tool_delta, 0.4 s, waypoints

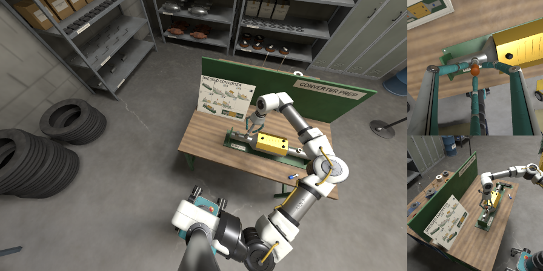R 306 808 442, 0 100 0, 44 0 -90, 38, tips 0 -26 200, 22 13 199, -22 13 200. Base. Camera 990, 0 89 46, 100 0 0

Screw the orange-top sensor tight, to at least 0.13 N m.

R500500499500500500482t500511500i492496501m508496500 B500500500
